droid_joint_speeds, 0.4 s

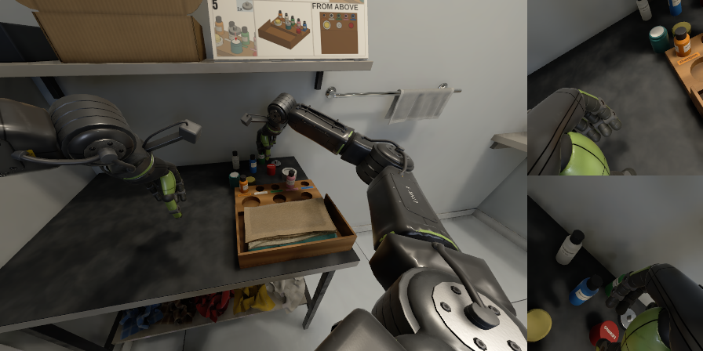R joints 90 56 -72 82 65 -78 38, 599 -384 115, 0 0 -100, 97 -24 0, 35, tips 15 22 125, 24 72 125, 7 72 125, -10 40 66, -21 39 60. L joints 130 15 -109 101 -79 61 -108, 439 -46 160, -16 -6 -99, -96 25 14, 46, tips 15 -16 124, 21 -77 125, 4 -78 125, -13 -78 122, -28 -80 109. Torso joints 239. Base. Head -33 35. Camera 95 -50 444, 68 -45 -58, -55 -84 0

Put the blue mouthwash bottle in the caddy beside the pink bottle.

[0.02, -0.41, 0.00, -0.61, -0.07, 0.12, -0.19, 0.64, 0.000, 0.000, 0.000, 0.000, 0.000, 0.000, 0.000, 0.000, 0.000, 0.000, 0.000, 0.000, 0.000, 0.000, 0.000, 0.00, 0.00, 0.00, 0.00, 0.00, 0.00, 0.00, 0.52, 0.000, 0.000, 0.000, 0.000, 0.000, 0.000, 0.000, 0.000, 0.000, 0.000, 0.000, 0.000, 0.000, 0.000, 0.000, 0.000, 0.000, 0.000, 0.000, 0.00, 0.00]
